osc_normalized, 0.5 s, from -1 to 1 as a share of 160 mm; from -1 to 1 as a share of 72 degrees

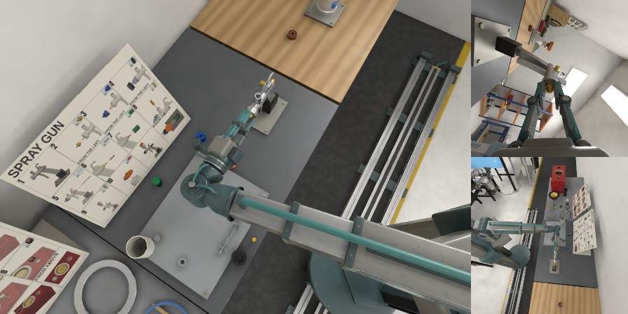R 401 -542 164, -73 -68 0, 31 -34 89, 16. Base. Camera 518 -224 856, -8 -31 -95, -96 26 0

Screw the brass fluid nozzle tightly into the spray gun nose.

[0.000, 0.000, 0.000, 0.001, 0.002, -0.005, 0.42, 0.000, 0.000, 0.000]
